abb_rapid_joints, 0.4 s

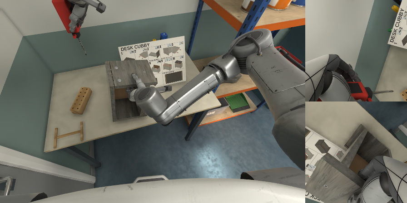R joints 74 32 -108 124 -1 -77 -54, 574 43 1101, 96 27 3, -3 22 -97, 11, tips 16 34 134, 26 61 137, 7 62 135, -12 62 131. L joints 118 55 -109 93 -106 74 -133, 681 236 1293, 1 56 -83, -100 8 5, 36, tips 14 -24 134, 24 -77 136, 7 -76 135, -10 -74 132. Torso joints 887. Base. Head -5 56. Camera 129 -5 1573, 55 -5 -83, -9 -100 0
T_ROB_R: MoveAbsJ [74.4,32.4,-107.6,124.3,-0.7,-77.0,-53.8], vmax, fine, tool0;
T_ROB_R: g_MoveTo 11.0;
T_ROB_R: Set_thumb [15.9,34.4,134.0];
T_ROB_R: Set_index [25.6,61.1,136.5];
T_ROB_R: Set_middle [7.1,62.1,134.9];
T_ROB_R: Set_ring [-11.5,62.4,131.1];
T_ROB_L: MoveAbsJ [117.7,54.8,-109.2,93.2,-105.9,74.0,-133.2], vmax, fine, tool0;
T_ROB_L: g_MoveTo 35.7;
T_ROB_L: Set_thumb [14.3,-24.3,133.5];
T_ROB_L: Set_index [24.0,-76.6,135.9];
T_ROB_L: Set_middle [6.8,-75.7,135.0];
T_ROB_L: Set_ring [-10.1,-74.2,131.6];
Set_torso [887.0];
Set_base [0.0,0.0,0.0];
Set_head [-5.1,55.9];

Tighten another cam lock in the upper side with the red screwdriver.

T_ROB_R: MoveAbsJ [77.4,24.3,-107.2,121.2,7.0,-83.7,-57.2], vmax, fine, tool0;
T_ROB_R: g_MoveTo 0.0;
T_ROB_R: Set_thumb [25.0,90.8,96.4];
T_ROB_R: Set_index [17.9,24.4,114.8];
T_ROB_R: Set_middle [5.1,43.7,125.4];
T_ROB_R: Set_ring [-11.6,55.0,127.5];
T_ROB_L: MoveAbsJ [118.0,55.0,-109.2,93.8,-106.0,74.2,-132.8], vmax, fine, tool0;
T_ROB_L: g_MoveTo 20.3;
T_ROB_L: Set_thumb [29.3,-74.3,109.5];
T_ROB_L: Set_index [21.6,-45.2,124.3];
T_ROB_L: Set_middle [6.6,-62.4,130.7];
T_ROB_L: Set_ring [-10.2,-65.3,129.2];
Set_base [-0.1,0.0,0.0];
